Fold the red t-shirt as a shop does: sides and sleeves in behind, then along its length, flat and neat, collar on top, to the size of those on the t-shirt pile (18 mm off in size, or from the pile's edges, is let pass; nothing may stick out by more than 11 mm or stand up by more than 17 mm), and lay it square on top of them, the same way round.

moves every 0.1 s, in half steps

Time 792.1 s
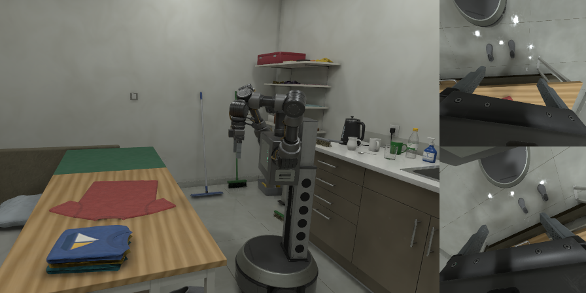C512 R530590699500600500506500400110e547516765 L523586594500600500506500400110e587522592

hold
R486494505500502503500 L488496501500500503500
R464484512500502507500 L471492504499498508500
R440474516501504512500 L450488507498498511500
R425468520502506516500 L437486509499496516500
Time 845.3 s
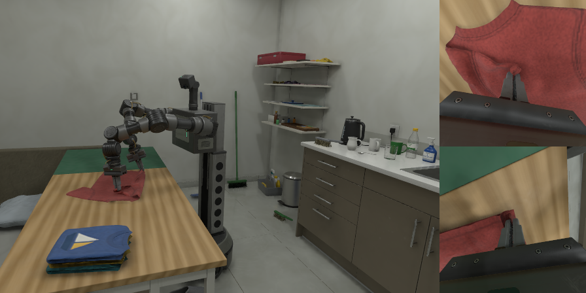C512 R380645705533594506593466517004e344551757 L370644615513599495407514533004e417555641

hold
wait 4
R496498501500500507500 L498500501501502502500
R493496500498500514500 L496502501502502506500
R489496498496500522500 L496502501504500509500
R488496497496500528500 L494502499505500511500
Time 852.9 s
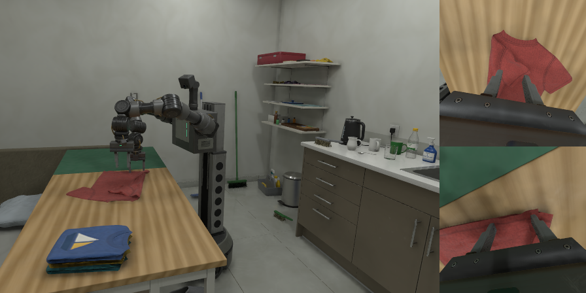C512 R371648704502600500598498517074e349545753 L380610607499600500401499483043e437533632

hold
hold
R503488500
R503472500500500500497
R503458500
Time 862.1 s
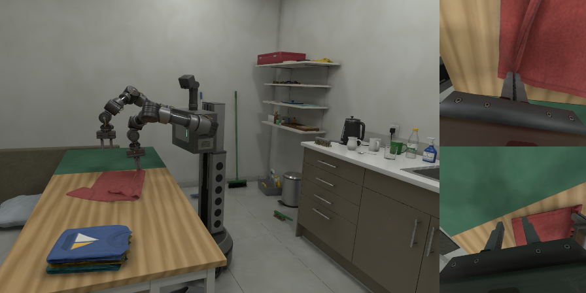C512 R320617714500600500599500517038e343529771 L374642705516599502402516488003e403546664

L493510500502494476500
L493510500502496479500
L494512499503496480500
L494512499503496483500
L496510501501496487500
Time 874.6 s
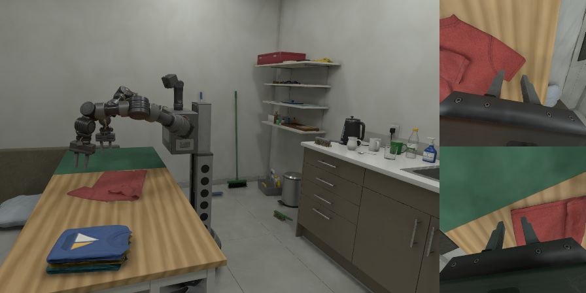C512 R322619706500600500599500517035e333529765 L326613606483599500401483500036e400536617

hold
R503498500
hold
hold
R501506494 L491504504499506496500
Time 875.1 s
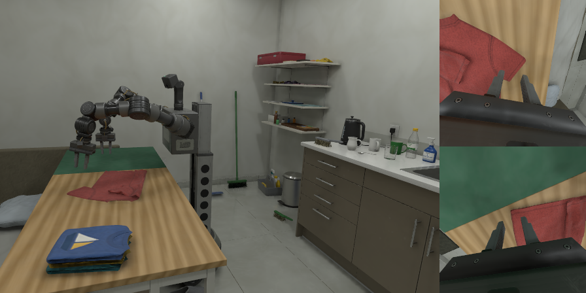C512 R322619706500600500599500517035e333529765 L327613606483599500401483500036e400536617

R502516489500500497500 L482506506499516491500
R501528482 L470514510498524487500
R496536478499500496497 L464524512497526485497
R497540475499498496500 L461536514497528485500
R500544476 L464544512497528485500
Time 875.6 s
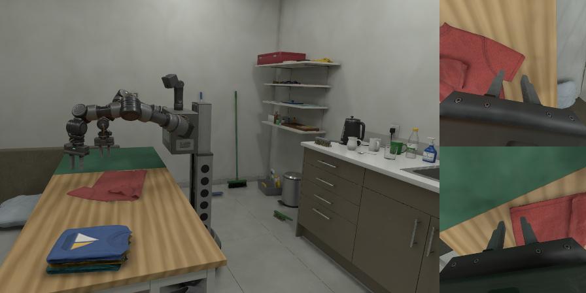C512 R322626701503600500598497517032e334535760 L320617609493600501402493519035e384539629

R502548479500500497500 L465552510497526485500
R501552484500500497500 L469560508496524488500
R499554491 L476566508497518490500e442580550
R499552496 L485570506498512494500e458582538
R502550499 L491570504498508497500e468582528
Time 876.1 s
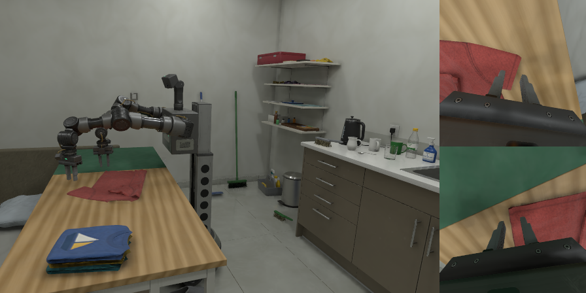C512 R322639698505600501598495518032e333546755 L313633611504600499407504537033e367556644

R503546500 L497570500e482572516
R500542500 L499566498e493556508
R500534500e493530498 L500562500
R500522500e495526496 L500542500
Re496514501 L500520500
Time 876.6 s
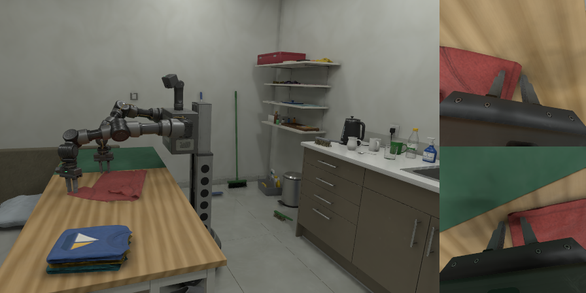C512 R322649698505600501598495518032e332553754 L313649611504600498408505539033e365570646

hold
hold
R500502500
R500502500500500500495 L500502500502500499495
R503502500 L502502499
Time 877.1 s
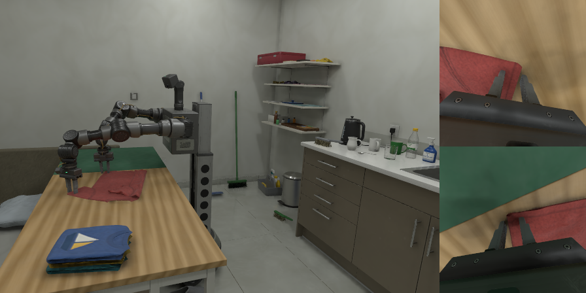C512 R322649698505600501598495518027e332554754 L313649611505600498408505539033e364570646

R506502501500500500495 L506504498
R508502501 L508504497
R508504501500500500495 L509504496
R508504501 L506504495500500500495
R507504502500500500495 L509504496
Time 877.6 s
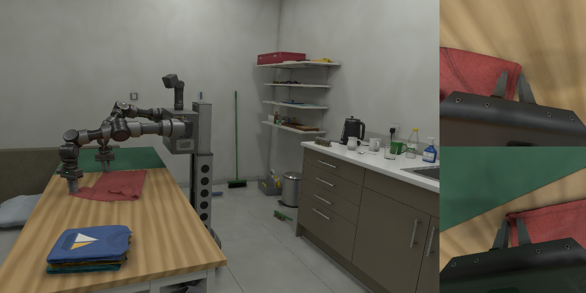C512 R324649698505600500598495517013e331554754 L314649610504600498408505539023e365569644

R510504503 L509504496500500500495
R510504500502500499497 L511504495
L506504495500500500495
R504504499500500500497
L500504500500500500496
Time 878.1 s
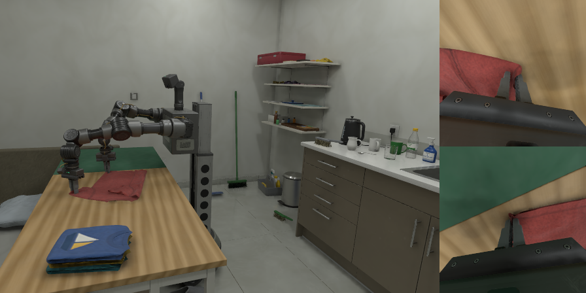C512 R326649698505600500598495517004e331553755 L316648610504600498408505539008e367568641

R500504500500500500497
L500504500500498500497
hold
L500504500502500499497
hold
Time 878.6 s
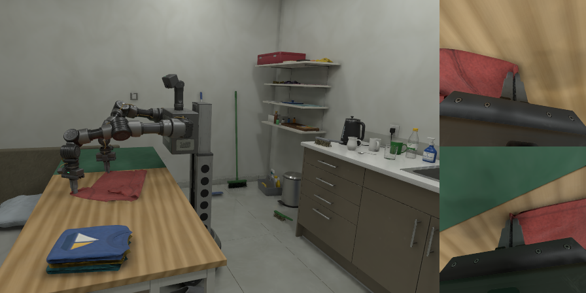C512 R326649698505600501598495517003e331553755 L316648610504600498408505538003e367568641

R500504500500500500505
L500504500500500500505
hold
R500502500 L500500500501498502500
R500500500501498502500 L503494500
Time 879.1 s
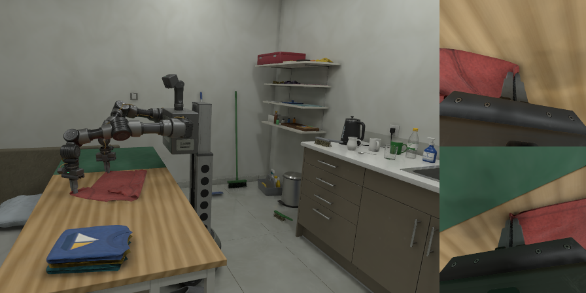C512 R326649698505600500598495517003e331553755 L316648610504600498408504538003e367567641

R502496499 L506486501502496503500
R503494500500500503500 L507478502502496503500
R504490499500500503500 L508474501501494504500
R504490502500500503500 L511474502500492503500
R504490502500500503500 L512474503502490503500
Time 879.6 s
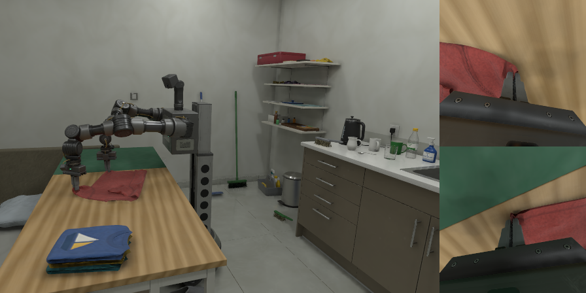C512 R326647698502600501598498517003e331552755 L318643610501600499406501533003e373562634

R504490502500500503500 L515474504502490503500
R504488502500500503500 L521472505501488502500
R506488501498500504500 L524470505500486500500
R510488503 L528470507500484500500e532468472
R512490503500500503500 L532468506500480500500e539464469
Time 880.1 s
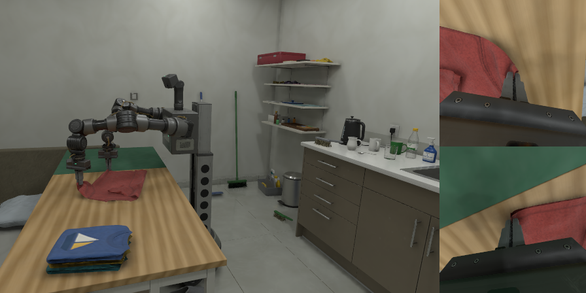C512 R328644699500600499598501517003e331549756 L323636611500600500402500522003e381555626

R512490503500500503500 L541468505500478500500e547460466
R514490502501500504500 L546472506502474499500e548466467
R516490501501500504500 L550480508502474499500e552468467
R517494503 L551490510500474500500e552476467
R517494503498500504500 L551496510500474503500
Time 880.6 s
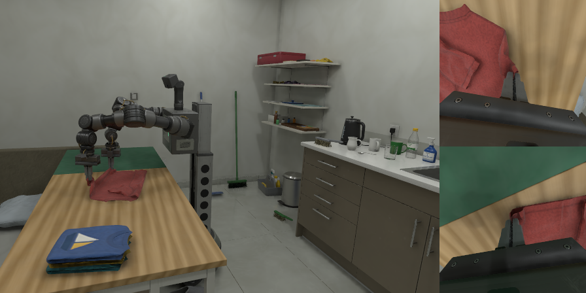C512 R332642699496600500598504517003e332547756 L335631613500600500400500500003e393546617

R518496504499500506500 L553500508501472504500
R520496503499500506500 L553502508502472506500
R521498505499500506500 L556502509499474506500
R520500503498500507500 L554504510499474506500
R518500504498500507500 L553508511499474508500
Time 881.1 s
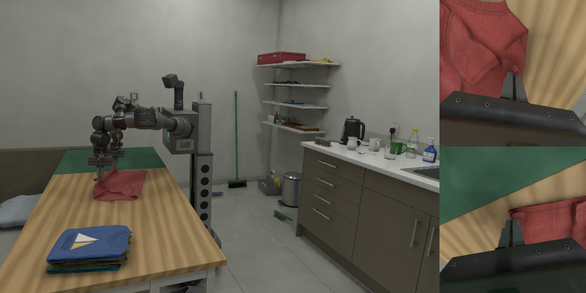C512 R336641700491600498598509517003e332545756 L349632615494600499403494476003e409548607

R518502504499500508500 L551512510499474508500
R518504504500500507500 L550516508497476510500
R518504501500498507500 L549518506497476510500
R517504503498498507500 L548518507496478508500
R517504503498500507500 L546516509498478507500
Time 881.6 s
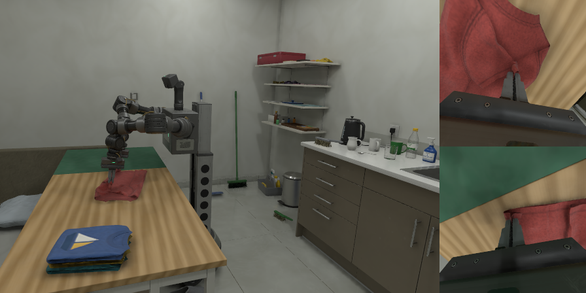C512 R341642701485599497597516518003e334545754 L361636617487599494411485457003e424552601

R514506502499500506500 L543512508496478508500e539508489
R512506503499500506500 L539512506496480508500
R512506503499500506500 L536510506495482506500
R512506503499500506500 L535512507496484505500
R511506502e512496489 L532510506496486505500
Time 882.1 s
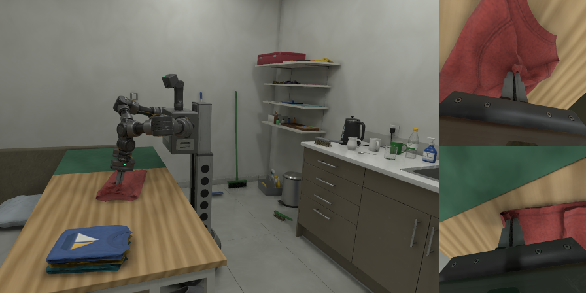C512 R344644701480598496596520517003e336545752 L371639619482598488420478444003e432555599

R508504501500500503500 L531510505498488504500
R506504501500500503500 L529508506498490504500
R507504502500500503500 L526508506498492501500
R507504502500500503500 L524506505498492501500
R504504502500500503500 L521506505498494501500
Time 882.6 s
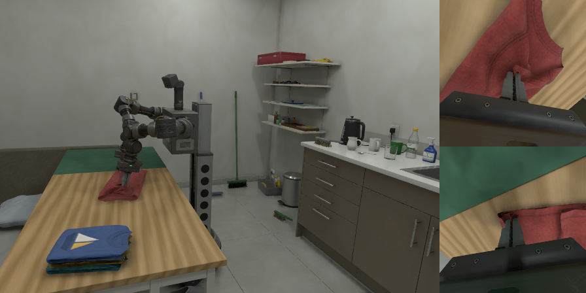C512 R346645702478597496596522517003e338545750 L377641620481597485425476439003e437557598

R503504500 L520506503498496501500
R504502502500500503500 L517506503498496501500
R504502502 L515504504
L512502503
hold
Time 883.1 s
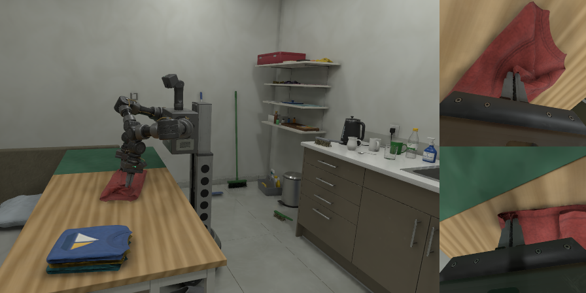C512 R347646702476597496596524517003e338545749 L381642621481597483427474437003e440558597

hold
hold
L500500500500498500500
R500498500500500497500 L501500502498496501500
R503498500501500494500 L504500502498494501500
R506498501501500492500 L506500505497492502500
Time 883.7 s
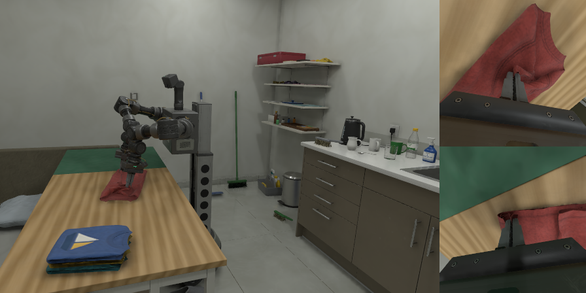C512 R347645702479598496596521517003e338545750 L382642621481596482429473435003e439558597

R506498501502500489500 L509500506498490504500
R506498501502500489500 L509500506498490504500
R506498501502500489500 L509500506497490502500
R506498501502500489500 L509500506497490502500e488486504
R504498502502500489511 L506500505498492501511e492480503
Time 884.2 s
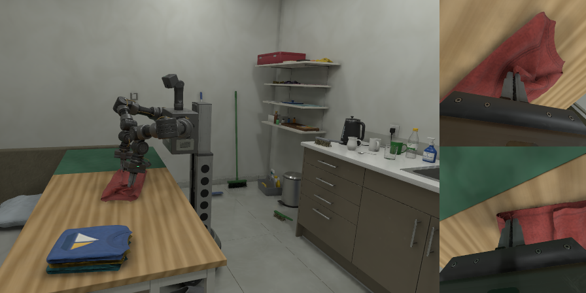C512 R348645702489599498598512517003e335546752 L384642622480595478436470430003e438557597

R507498502503500483500 L508498507507496492500e497490502
R511496502505500476521 L509500509515498484523e502498499
R511498502506500471500 L509500509522500479500e504496499
R511498502504500472510 L508498511525500480512
R512498503504500478500 L509496513525500480500
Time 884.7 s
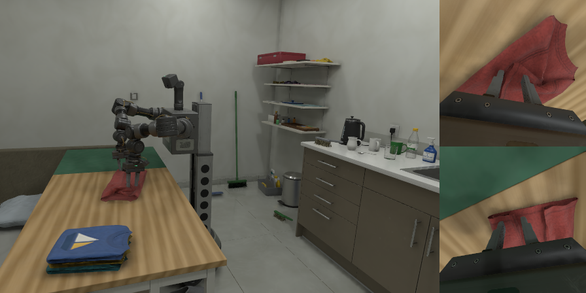C512 R351644702510600502598490517034e331549756 L386642624494600493434491426038e438555598

R512496503502500486506 L509496513520500483508
R511496502 L510498510512500489500
R508498501 L508498507
hold
hold
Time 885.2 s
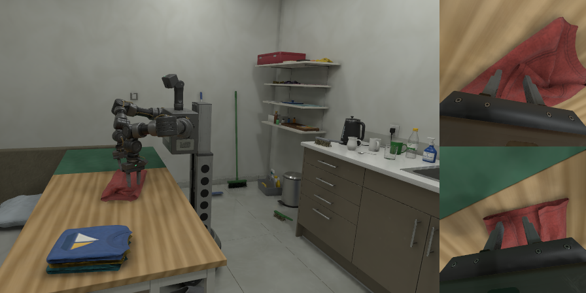C512 R353644703514599503597486517040e330550757 L388641626500600500433500426046e438555598

L501500502
hold
hold
R497474502 L500480500
R492452503 L500462500e508472504
R489444508 L498458501e506466505
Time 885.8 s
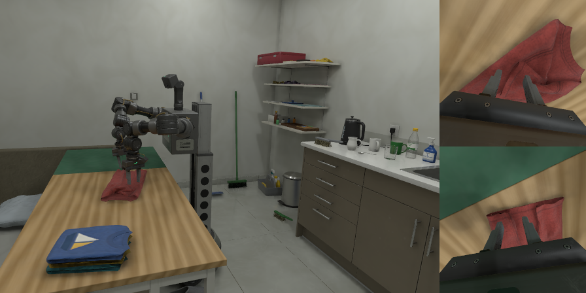C512 R352638703514599502597486517040e330547758 L388637626500600500433500426046e439553598

R486456515500498500500 L500468503e504472505
R478464524500494503500 L498478501500498500500
R472472530498488504497 L496486498
R465474543498482507500 L496488498500496500500
R460476557497478510500e486462552 L493488498500492500497
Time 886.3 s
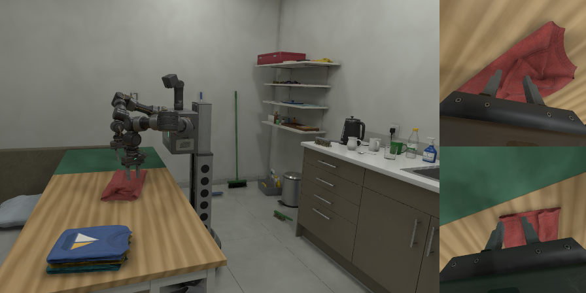C512 R345629711510600502596490527037e328539766 L387632626500600500435500424046e439549599

R455478570497472510500e483460565 L490488497500488500500
R454480576495468511497e480464571 L488488497500486500496
R453482581497464510500e479468577 L484490495500482500500
R456484582497464510500e482472577 L481492494500480500496
R463486579499466506500e485476578 L479494491499476498500
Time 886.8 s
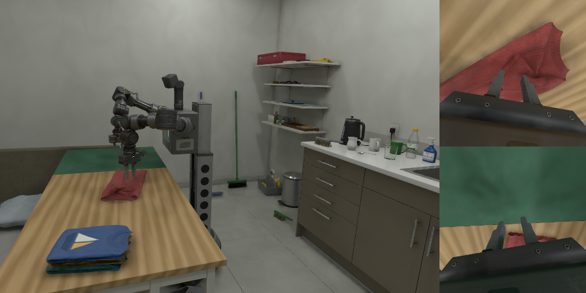C512 R334625730501600500584500554034e323530784 L383630625500600500447500415036e437547600

R471486573500468503500e489480573 L476492490499474498496
R476486572500470500500e493482572 L473494490500470500500
R477486571500470500500 L472496488500468500496e480486507
R481486569500472500500 L472496488500466500500e479484508
R484488566500472500500 L469496488498466501495
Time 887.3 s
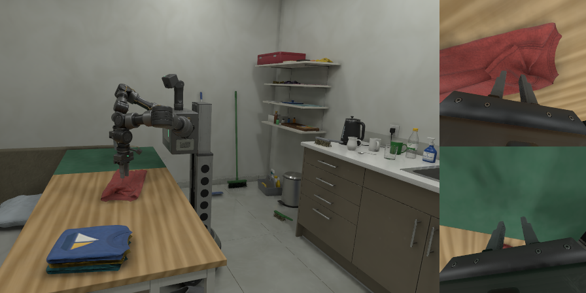C512 R328621748500600499568500574034e321526803 L376628622501600500472501404023e432544601

R488490561500474500500 L469498488498466501500
R488492555503474500500 L469500488500466500496
R492494550503476500500 L472498488500468500500
R494494546500478500500 L473498490500470500497
R496494542500482500500 L476500490498474501500
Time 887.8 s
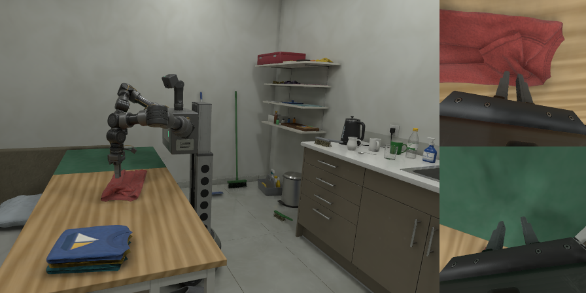C512 R326620762500600500550500587034e321524817 L369628619501600500500500400016e426544603

R497496537500486500500 L480500493498478501500
R498498521502490499500 L488500494500486500500
R500500507 L496500498
L500500500
hold
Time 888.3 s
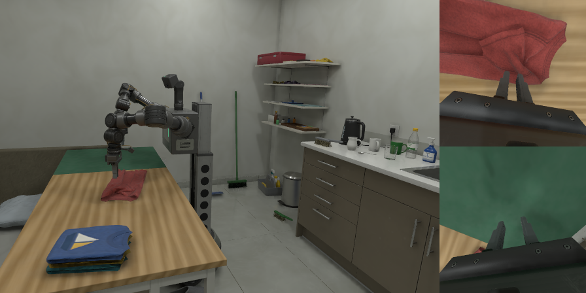C512 R325619765500600500545500589034e322524822 L367628618501600500509500400016e423544603

hold
hold
L495504504496494501495
L490512510490486500500
L486520515486482498496
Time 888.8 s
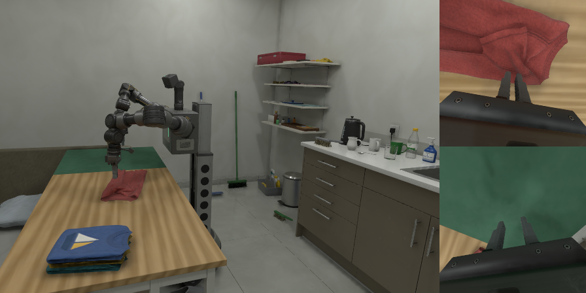C512 R325619765500600500545499589034e322524822 L366630619501600496515496401009e421544604

L485528516485482496497e453496517
L487538512486484498500
L490546510489486498497
L495550506494492499500
L498552504497496500500
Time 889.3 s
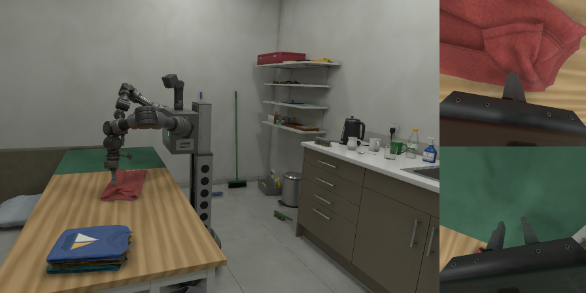C512 R325619765500600500545499589034e322524822 L363640622504599487526486404000e410546607

L500550500
L502544499497500500514
L501526494485500496500
L502506489472500493526e450490529
L504500485
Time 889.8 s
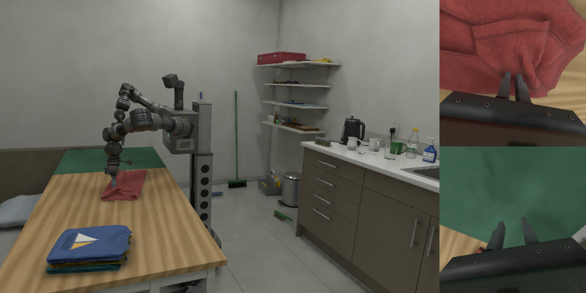C512 R326619766500600500545500589034e322524822 L363646620507597475525474407019e403550610

L505502486497500500527
L505508484511500502500
L507510482518500504512
L507508480518500504500
L505510484515500504513
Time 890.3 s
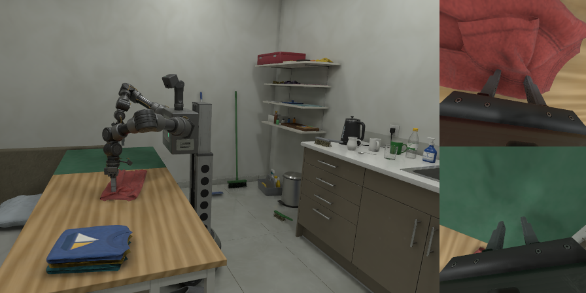C512 R326619766500600500545500589034e322524822 L364646617504599485526485405056e410551606

L505508484512500503500
L505508484511500502512
L507508482510500503500
L504508485508500501513
L505506484507500502500
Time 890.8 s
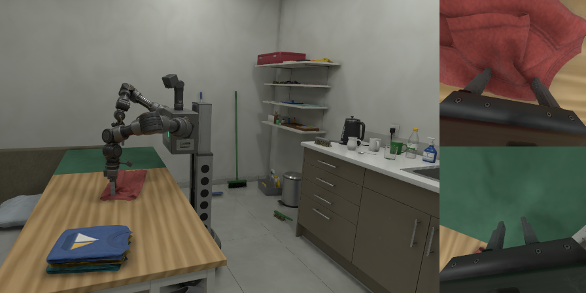C512 R325619765500600500545500589034e322524822 L365647613501600495526495404087e417553603

L505506486506500501500
L505506489503500500500
hold
hold
hold
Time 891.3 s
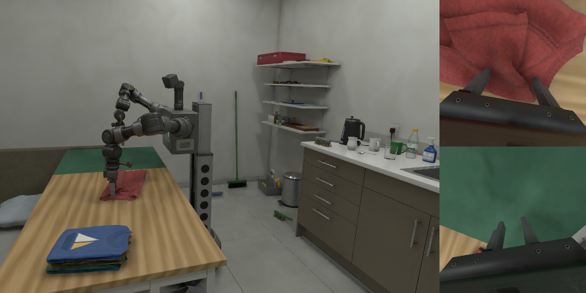C512 R325619766500600500545500589034e322524822 L365647612500600498526498404087e420554602

L502478496
L503452498499500498497
L503432500499502498500e508460507
L505428506499506498495
L509424513500510500495
